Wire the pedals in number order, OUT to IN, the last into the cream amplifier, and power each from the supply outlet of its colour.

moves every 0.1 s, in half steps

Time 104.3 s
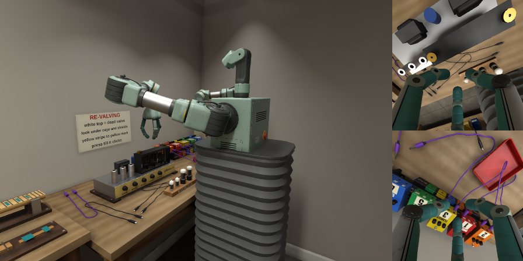C510 R507560643495600503451500413032t500476646i521512647m479512647e577497619 L444552516500600500551500586031t500524647i520488646m480488646e431495447

hold
hold
B500497500
B500488500
B500476500
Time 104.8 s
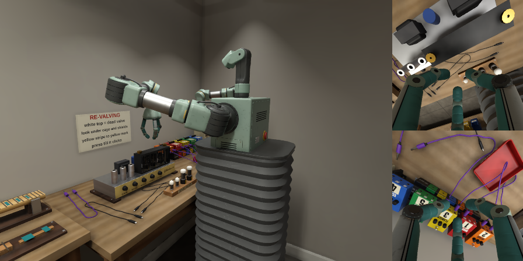C510 R507560644496600503451501413032t500476646i521512647m479512647e578497621 L445552517501600500551500586031t500524647i520488646m480488646e432495449

B500464500
B500454500
B500447500
B500444500
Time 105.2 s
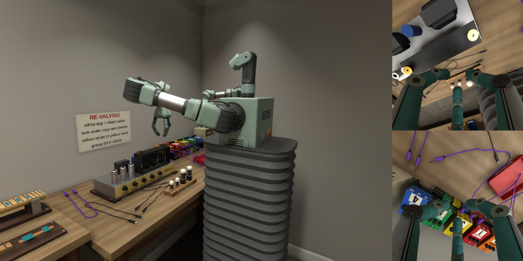C510 R519561663495600503451500413032t500476646i521512647m479512647e588497636 L457552536500600500551500586031t500524647i520488646m480488646e442495464

B500446500
B500451501
R496492488 B500459500
B500469500
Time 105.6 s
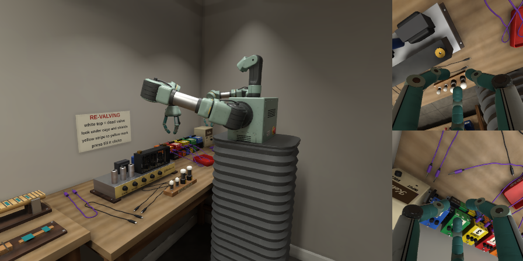C510 R530561680495600503451500413032t500476646i521512647m479512647e599497654 L468552553500600499551501586031t500524647i520488646m480488646e453495481

B500481500
hold
hold
hold
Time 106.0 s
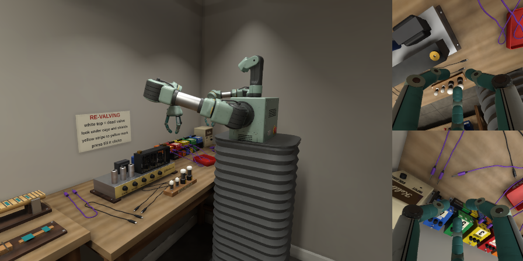C510 R531560681496600503451500413032t500476646i521512647m479512647e601497658 L469552554500600500551500586031t500524647i520488646m480488646e456495484

hold
hold
hold
hold
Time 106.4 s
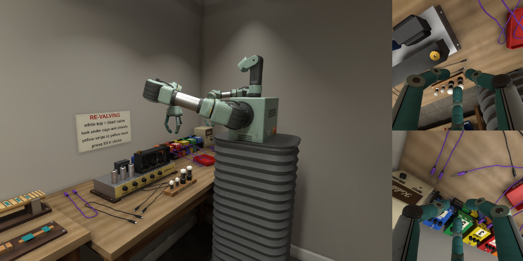C510 R532561682495600503451500413032t500476646i521512647m479512647e602497658 L469552555500600500551500586031t500524647i520488646m480488646e456495485

hold
hold
hold
hold
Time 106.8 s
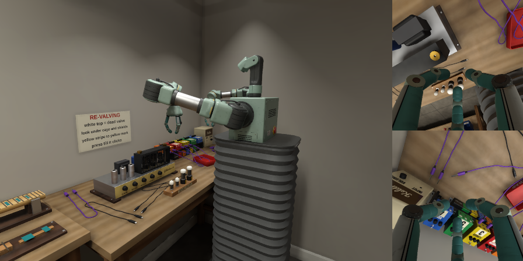C510 R531560681495600503451500413032t500476646i521512647m479512647e602497658 L469552554500600500551500586031t500524647i520488646m480488646e456495485

hold
hold
R503508498
R502520496
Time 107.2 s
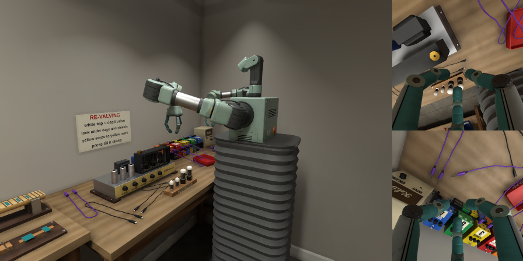C510 R532561681495600503451500413032t500476646i521512647m479512647e602497658 L469552555500600500551500586031t500524647i520488646m480488646e456495485

R501544494 L502498496
R502564496
R503590498
R503606498 L503498498
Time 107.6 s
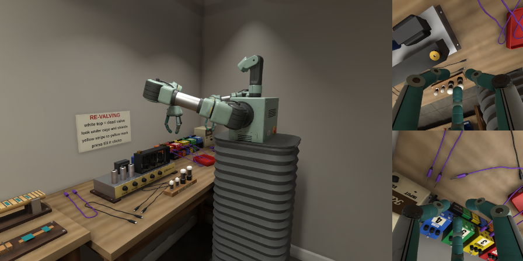C510 R532573681496600503451500413032t500476646i521512647m479512647e602502659 L469552555500600500551500586031t500524647i520488646m480488646e456495485

R503614498
R503610498
R503594498
R502574496
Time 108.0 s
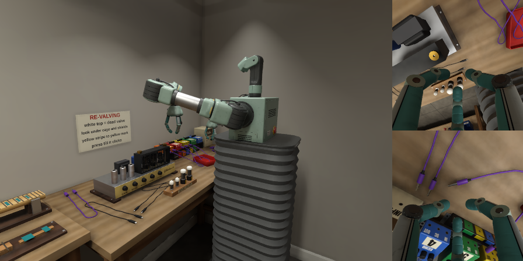C510 R532590682496600503451500413032t500476646i521512647m479512647e600511660 L470552555500600500551500586031t500524647i520488646m480488646e456495486

R502550496
R502530496
R500514497
hold
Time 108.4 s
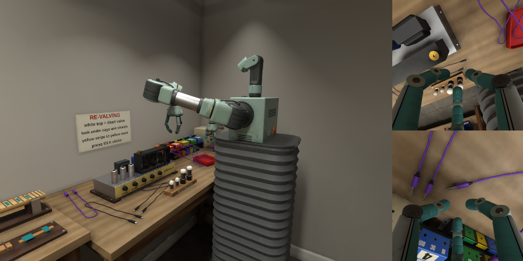C510 R532596681496600503451500413032t500476646i521512647m479512647e599514661 L470552555500600500551500586031t500524647i520488646m480488646e456495485

R500500497
hold
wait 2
R502498496500506500500
R504500495500514500500
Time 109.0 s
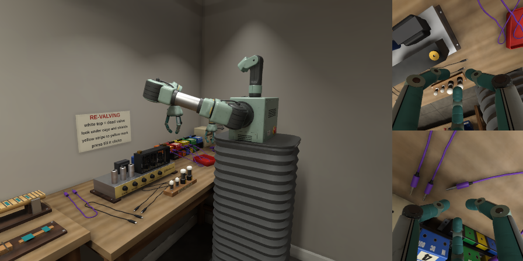C510 R532596681495600503450500413032t500476646i521512647m479512647e599514661 L470552555500600500551500586031t500524647i520488646m480488646e456495485

R507504492500526500500
R507508490500536500500
R509512488500542500500e493504500
R510512487500544500500
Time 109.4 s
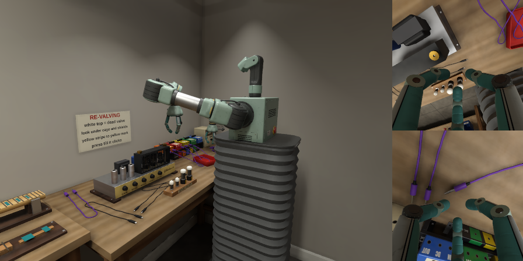C510 R533598681496600503436500423032t500476646i521512647m479512647e600515661 L470552555500600500551500586031t500524647i520488646m480488646e456495486

R510512487500546500500
R510512487500548500500
R510512487500548500500
R510514487500546500500
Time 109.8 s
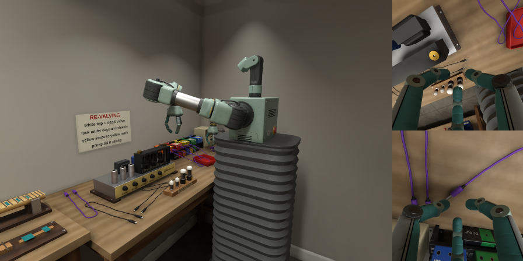C510 R534601679497600504418500443032t500476646i521512647m479512647e601516661 L470552555500600500551500586031t500524647i520488646m480488646e456495485

R512514489500546500500
R510516490500544500500
R508522491500536500500
R506532491500526500500
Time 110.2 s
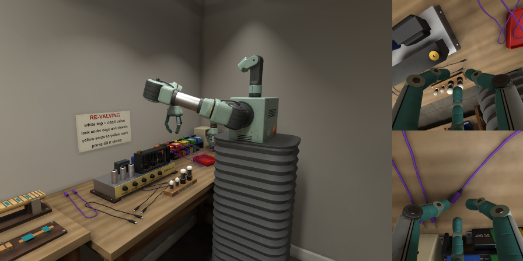C510 R536604678498600505407500464032t500476646i521512647m479512647e601518661 L470552555500600500551500586031t500524647i520488646m480488646e456495486

R504540495
R502544496
R502542496
R502536496
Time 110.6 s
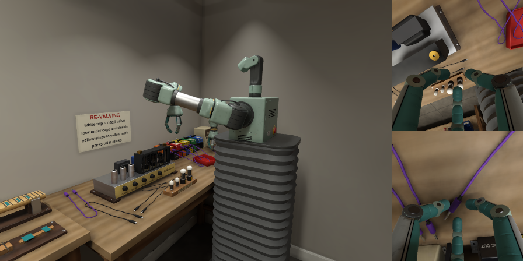C510 R536611677499600505405500470032t500476646i521512647m479512647e600522661 L470552555500600500551500586031t500524647i520488646m480488646e456495486

R500524497
R500514497t500503500i496498500m504498500
R500508497t500504500
Rt500508500i493496500m508496500
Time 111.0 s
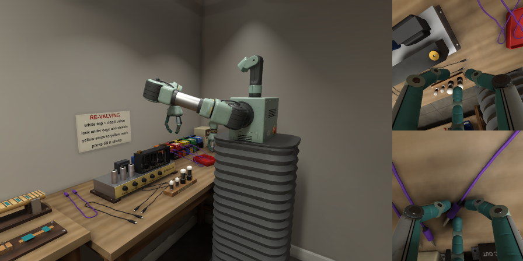C510 R536614677498600504405500470027t500479646i519511646m481511647e599524661 L470552555500600500551500586031t500524647i520488646m480488646e456495486

R502506499t500504500i496498500m505498500
R503508500t500504501i496498501m505497500
R503508500t500499500i497498500m500499499
Ri497499500
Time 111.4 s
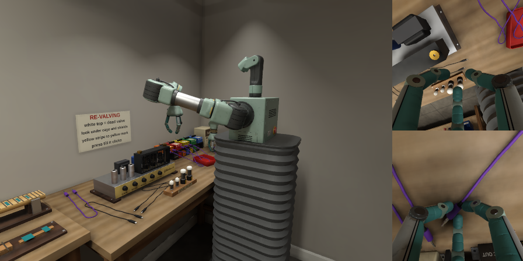C510 R536615677498600504405500470018t500483647i514508646m486509647e599524661 L470552554500600500551500586031t500524647i520488646m480488646e456495486

Rt500501500i500501500m501499499 L500498500
Rt500515493i484491490m519489489
Rt500528483i469483475m534480473
Rt500536473i461477460m540476459
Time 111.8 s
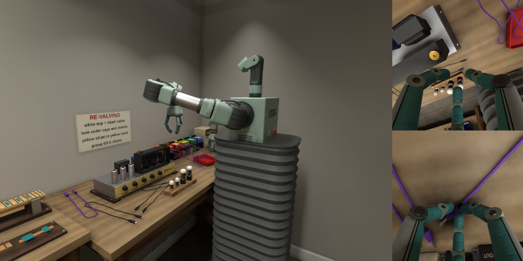C510 R537615677499600504404500470008t500485645i509507644m495507642e599524661 L470552554500600500551500586031t500524647i520488646m480488646e456495486

Rt500535475i465478463m532477465
Rm529477466
hold
hold
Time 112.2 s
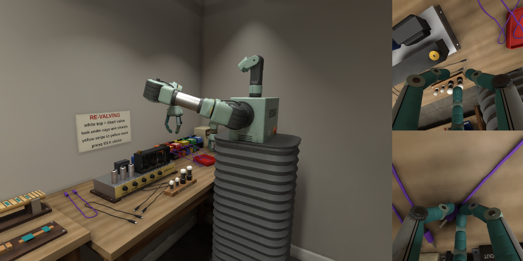C510 R537615677499600505404500470006t500486644i509507643m499508641e599524661 L470552555500600500551500586031t500524647i520488646m480488646e456495486

hold
hold
hold
hold
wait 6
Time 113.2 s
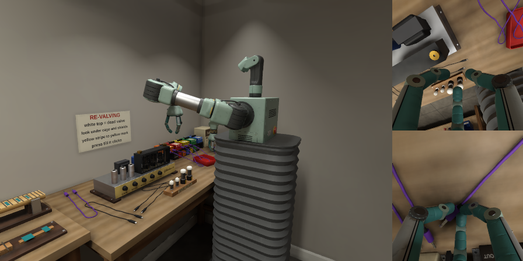C510 R537615677499600505404500470006t500486644i509507643m499508641e599524661 L470552555500600500551500586031t500524647i520488646m480488646e456495486

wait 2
R500498497
R500492497
R500482497
R500472497
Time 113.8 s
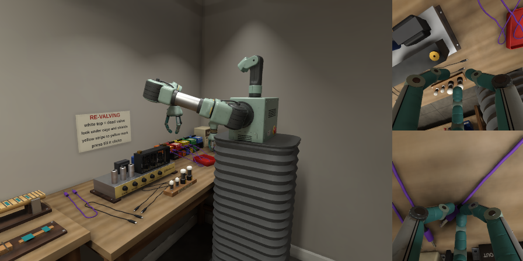C510 R536614678499600505405500470006t500486644i509507643m499508641e599524661 L469552555500600499551500586031t500524647i520488646m480488646e456495486

R500466497t500529481i469480471m524478474
R501464494t500524486i474483479m519481481
R499458496500496500500e497476500 Le500502503
R499452496500492500500i474483478
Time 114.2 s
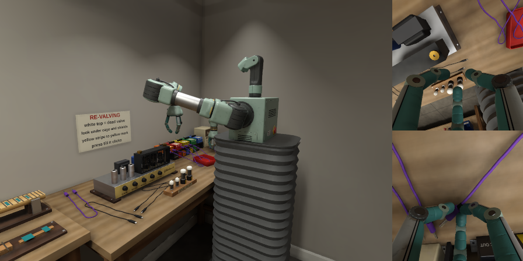C510 R536609677498600505405500469007t500486645i509507644m499508642e601521661 L470552555500600500551500586031t500524647i520488646m480488646e456495485

R496444495500484500500
R494440495500474500500
R490444493500466500500
R488448491499458498500
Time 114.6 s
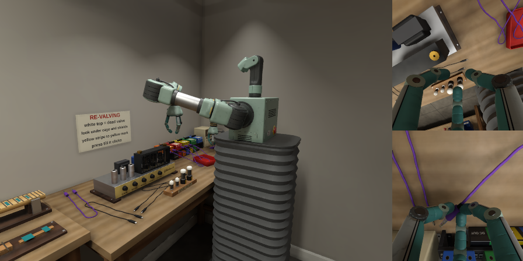C510 R535600677498600504410500456007t500485645i509507644m499508642e602516661 L469552555500600500551500586031t500524647i520488646m480488646e456495485

R487454490499454498500
R487456490499452498500
R488460491500452500500
R487464492500450500500
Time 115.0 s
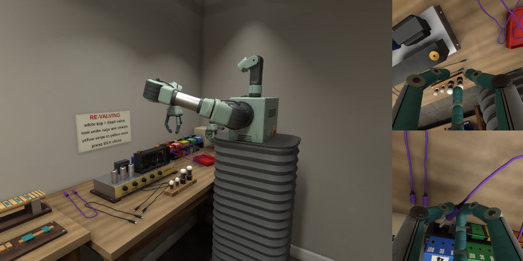C510 R533593676497600503425500433007t500485645i509507644m499508642e601513661 L469552555500600500551500586031t500524647i520488646m480488646e456495486

R486468491500450500500
R484474489499452498500
R481482492499456498500
R476492495500460500500
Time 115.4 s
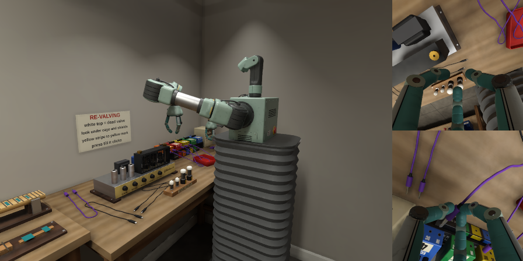C510 R530590675497600502446500416007t500485645i509507644m499508642e599511660 L470552555500600500551500586031t500524647i520488646m480488646e456495486

R473506500500468500500
R469518506500476500500
R468526511500484500500
R472530513
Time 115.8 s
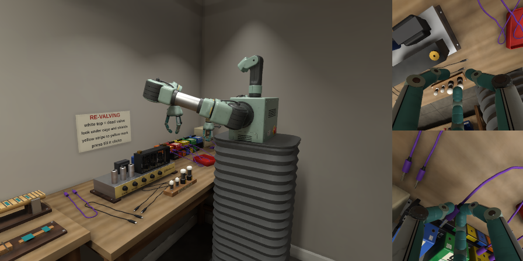C510 R525593676497600501458500409007t500485645i509507644m499508642e593512660 L469552555500600500551500586031t500524647i520488646m480488646e456495486

R477526510500494500500
R485520506
hold
R497502500
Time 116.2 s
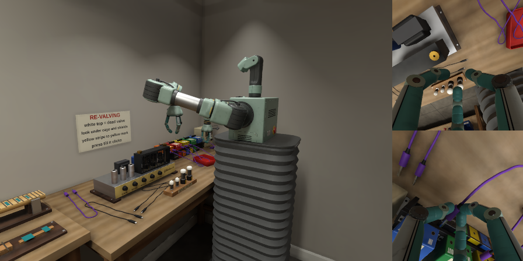C510 R522597678497600501459500409007t500485645i509507644m499508642e589514660 L469552555500600500551500586031t500524647i520488646m480488646e456495486

hold
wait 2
R497496500501502502500
R492496503
R483496508501504502500
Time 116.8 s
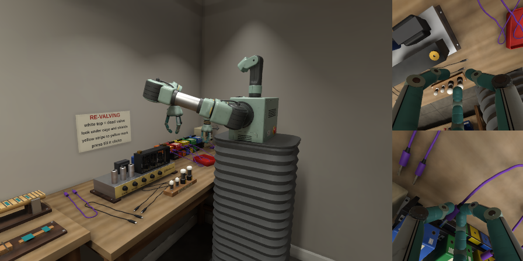C510 R522597678497600501459500409007t500485645i509507644m499508642e589515660 L469552555500600500551500586031t500524647i520488646m480488646e456495485

R477498510501504502500
R476498511501504502500
R480498510501504502500
R482496509
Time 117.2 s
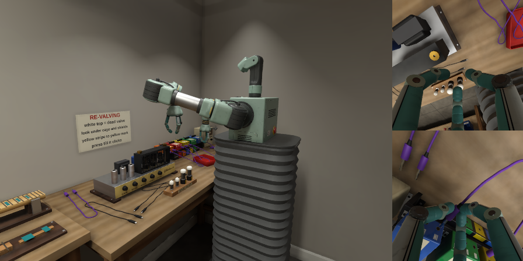C510 R518597680496600501457500410007t500485645i509507644m499508642e585515659 L469552555500600500551500586031t500524647i520488646m480488646e456495486

R485496506
R489496506
R492496503
hold
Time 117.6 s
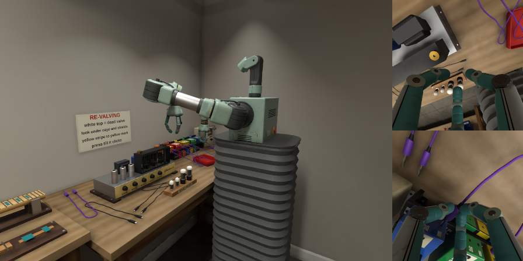C510 R516597682496600502456500410007t500485645i509507644m499508642e582516659 L469552555500600500551500586031t500524647i520488646m480488646e456495486

hold
hold
R500496497
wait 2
R496496501
R491496504
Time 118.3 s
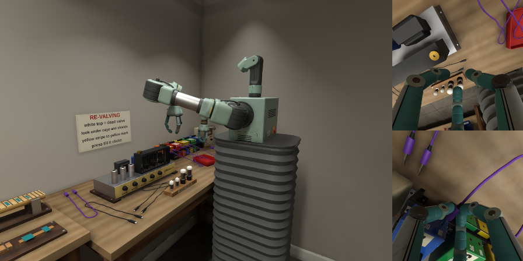C510 R515597682496600502456500410007t500485645i509507644m499508642e582516658 L469552555500600500551500586031t500524647i520488646m480488646e456495485

R483496508
R478496511
R477496512t500528482i470481473m522480476
R477496512t500531478i467480468m525478471
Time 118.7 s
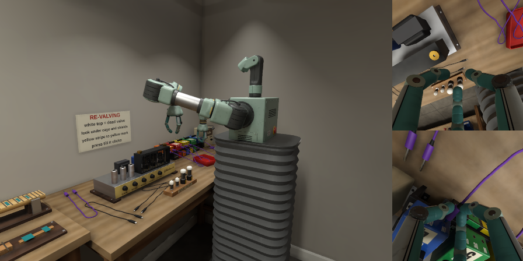C510 R513597684496600501456499410007t500485645i510507644m499508641e578517658 L470552555500600500551500586031t500524647i520488646m480488646e456495486

Rt500534475i464478462m528476466
hold
hold
hold
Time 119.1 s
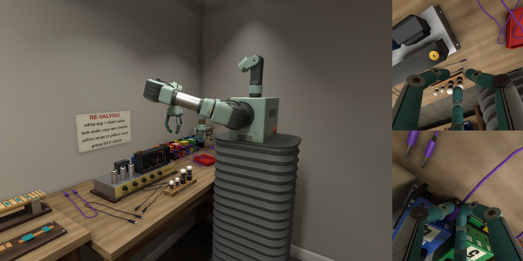C510 R511597685496600501456499410007t500486645i510507644m500508641e575517657 L470552555500600500551500586031t500524647i520488646m480488646e456495486

hold
hold
R490494503
R485496506
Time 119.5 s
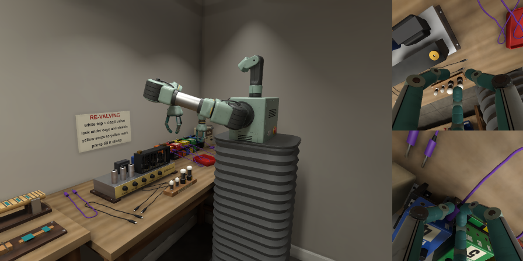C510 R511597685496600501456499410007t500486645i510507644m500508641e575517657 L470552555500600500551500586031t500524647i520488646m480488646e456495486

R483496508
R483496508
hold
hold
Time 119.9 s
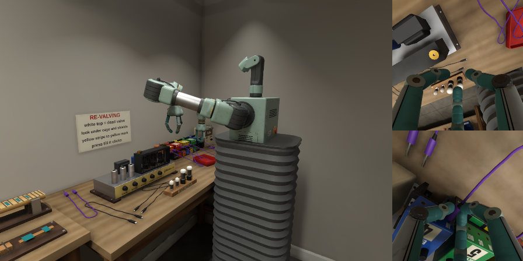C510 R510597685497600501455499411007t500486645i510507644m500508641e573518656 L470552554500600500551500586031t500524647i520488646m480488646e456495486

R491494504
R497494500
R502494496
R505494494e507488502
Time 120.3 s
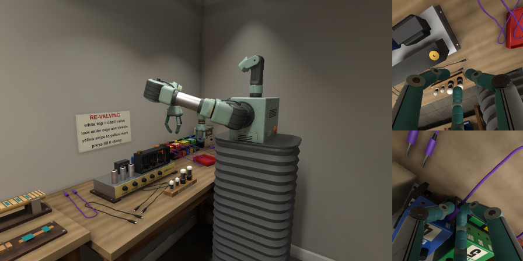C510 R510597685496600501455499410007t500486645i510507644m500508641e574518657 L469552555500600500551500586031t500524647i520488646m480488646e456495486

Re504488499
hold
hold
hold
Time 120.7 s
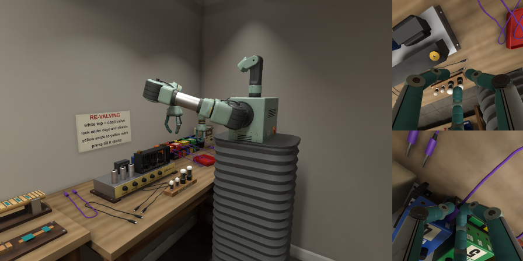C510 R510597685496600502456500410006t500486645i510507644m500508642e575516657 L469552555500600500551500586031t500524647i520488646m480488646e456495485

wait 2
R502496496t500531479i467480468m526480471
R500496497t500517490i481488485m512489488
Rt500499500i501500500m492501502
Rt500492502i509504503m483506505
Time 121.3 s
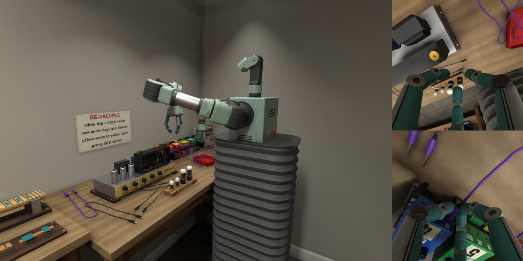C510 R511597685496600502456500410009t500484645i511508644m497509642e575516657 L469552555500600500551500586031t500524647i520488646m480488646e456495485

R502496496t500492502i511504503
R503494498t500493501i511504502m486504504
R504492495i507503501m486503503
R502488493i502502500m487503502
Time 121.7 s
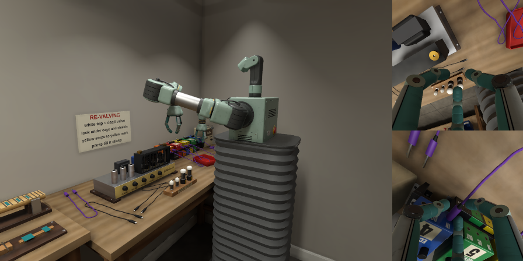C510 R511596685496600502456499410030t500476647i522512647m482511646e576516657 L470552555500600500551500586031t500524647i520488646m480488646e456495486

R507480490
R512468489i499500500m491503501
R522454486
R533444488501500502500m496502501
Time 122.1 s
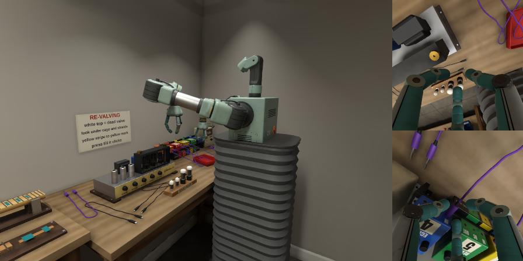C510 R513592684495600502456500410036t500476647i521512647m473513647e579513658 L469552555500600500551500586031t500524647i520488646m480488646e456495485

R548434497504502505500m502500500
R559430508505504506500m506499499
R571438524506506511500m506498499
R576454538507508512500
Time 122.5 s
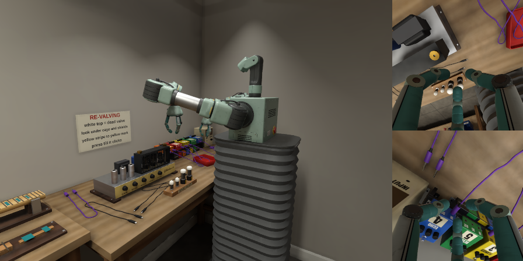C510 R522582686491599505454500411033t500476647i521512647m477513647e591507659 L469552555500600500551500586031t500524647i520488646m480488646e456495485

R579486548508508514500m502499500
R576514551508508514500
R568546547508508514500m501500500
R558564541508508514500
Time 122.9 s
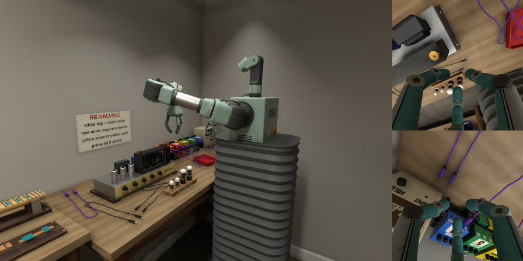C510 R534585695483598509450500413032t500476647i521512647m479512647e605510660 L470552555500600500551500586031t500524647i520488646m480488646e456495486

R546570531507506510500
R534562522506504508500
R518544511
R511528504
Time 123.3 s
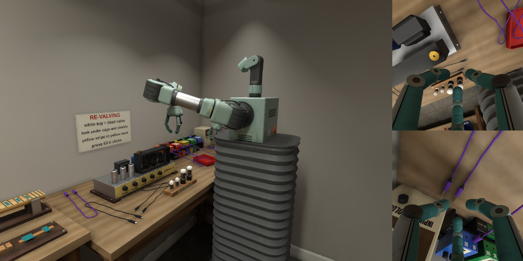C510 R539595699480597512448500414032t500476647i521512647m479512647e611516660 L469552555500600500551500586031t500524647i520488646m480488646e456495485

R503514498
hold
hold
hold
hold
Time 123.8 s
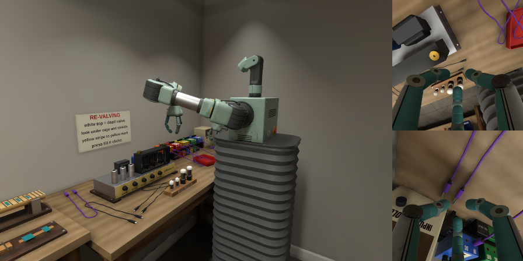C510 R539596699479597513448500415032t500476647i521512647m479512647e612517660 L469552555500600500551500586031t500524647i520488646m480488646e456495485

R498508497
R492524496500498500500
R486548495
R484564495500496500500
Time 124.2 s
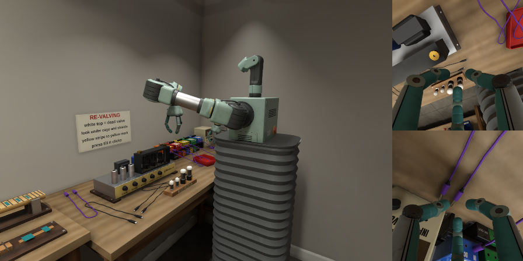C510 R538601699479597512449500414032t500476647i521512647m479512647e610519661 L470552555500600500551500586031t500524647i520488646m480488646e456495485

R486570495500496500500
R491564494
R495550496
R499538496
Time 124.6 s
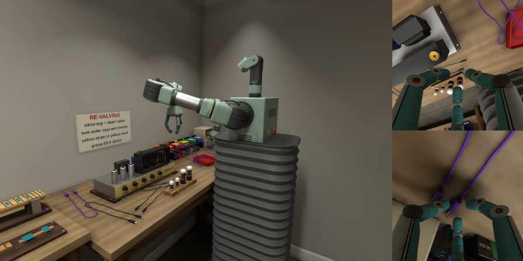C510 R536612699479597512450500413032t500476647i521512647m479512647e605524661 L469552555500600500551500586031t500524647i520488646m480488646e456495485

R500524497
R500514497t500504500i496497500m504498500
R500510497t500505500m505497500
R502510499t500509500i495497501m508496500
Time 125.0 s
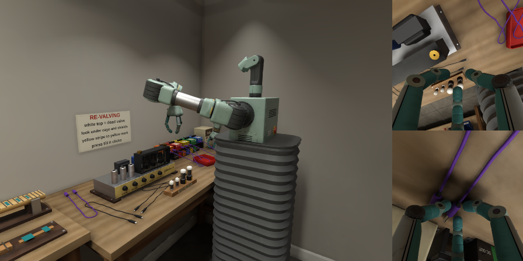C510 R536614698479597512450500413023t500480647i515509645m482510647e604526661 L470552554500600500551500586031t500524647i520488646m480488646e456495485

R500510500t500505500i498499502m505497500
R502510499t500505500i499499502m505497500
R502510499t500501499i502501501m502499499
Rt500515492i487491491m519489488
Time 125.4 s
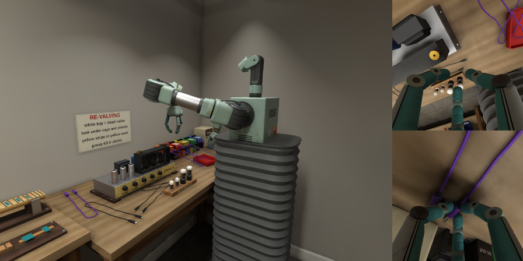C510 R536614699479597512450500413015t500484646i511508645m487508647e604526661 L470552554500600500551500586031t500524647i520488646m480488646e456495486

Rt500528482i472482476m533480472
Rt500536473i464477462m538477460
Ri467477464m529477467
Rt500533476i467478466m530477465
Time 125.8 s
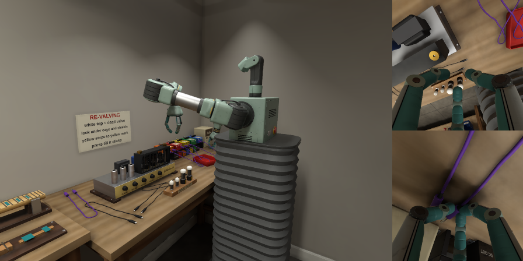C510 R536615699479597513450500413006t500486644i508507642m497508642e604526661 L470552555500600500551500586031t500524647i520488646m480488646e456495486

hold
hold
R501498494
R501492494
R501484494
